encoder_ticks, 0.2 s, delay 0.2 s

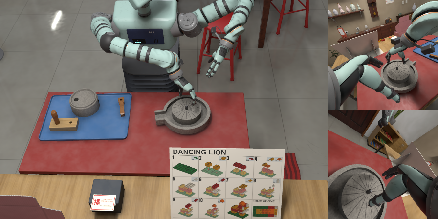R joints 127 12 -88 65 -108 59 -158, 546 229 131, 5 -1 -100, 65 76 3, 71, tips 12 -2 105, 18 82 106, 3 81 106. L joints 80 129 -57 123 152 -50 29, 440 328 222, -3 -52 -86, -100 7 -1, 81, tips 13 10 103, 18 -89 104, 3 -89 105. Torso joints 130. Base. Camera 1808 285 1383, -69 -9 -72, -7 100 -6
3490,2187,1043,2792,825,2716,249,71,12,-2,105,18,82,106,3,81,106,2954,3518,1397,3452,3776,1484,2375,81,13,10,103,18,-89,104,3,-89,105,130,0,0,2048

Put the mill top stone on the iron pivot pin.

3493,2188,1044,2790,829,2720,243,81,13,-10,103,18,89,104,3,90,105,2954,3518,1397,3453,3776,1484,2376,81,13,10,103,18,-89,104,3,-89,105,130,0,0,2048
